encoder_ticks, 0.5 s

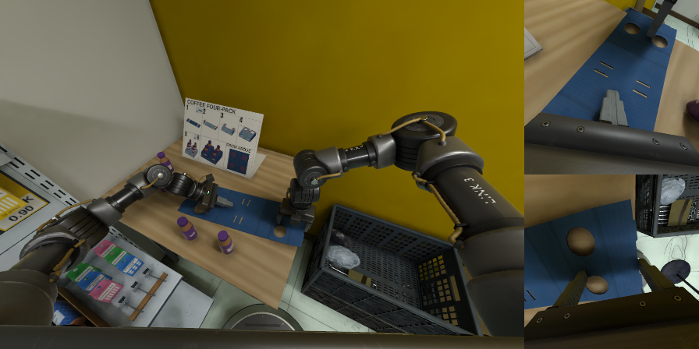R joints 90 15 -115 108 -65 -8 18, 443 -108 26, 1 3 -100, -28 -96 -4, 91. L joints 46 37 -54 83 -63 9 -150, 531 143 18, 3 -77 -63, -100 -2 -2, 0. Torso joints 785. Base. Head 1 47. Camera 127 -1 631, 69 1 -73, 2 -100 0
3070,2216,744,3282,1312,1953,2258,91,2576,2470,1438,2994,1327,2152,340,0,785,0,0,2048,2059,2581

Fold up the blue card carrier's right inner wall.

3132,2197,778,3297,1289,2017,2295,90,2574,2461,1426,2971,1328,2147,327,0,790,0,0,2048,2060,2581
